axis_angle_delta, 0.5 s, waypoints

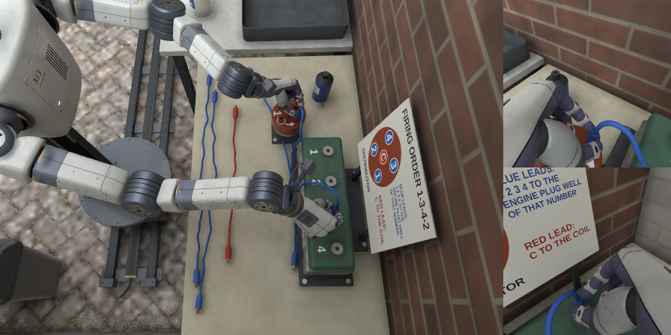R 844 -332 178, 52 36 -77, 58 -82 1, 0, tips 16 35 124, 16 57 125, 6 44 66, -9 40 58, -21 40 53. L 767 -35 165, 48 -39 -78, -64 -77 0, 4, tips 16 -31 124, 16 -57 125, 7 -44 68, -10 -40 60, -21 -40 54. Base. Camera 666 -543 1031, -3 36 -93, 100 0 -3

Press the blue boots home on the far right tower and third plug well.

right position: 0.3 0.0 -1.8; rotation: 0.03 1.00 -0.07 0.7; gripper: 0.0; thumb: 0.3 2.8 -1.4; index: 0.5 -2.7 -1.4; middle: 0.0 0.1 -0.4; ring: -0.1 0.3 -0.3; little: 0.0 0.1 -0.1
left position: 0.2 -0.1 -1.4; rotation: 0.31 0.95 0.08 0.6; gripper: 0.0; thumb: 0.3 -3.0 -1.2; index: 0.6 2.8 -1.4; middle: 0.0 -0.1 -0.5; ring: -0.1 -0.2 -0.3; little: 0.0 -0.2 -0.3
base: 0.0 -0.1 0.0
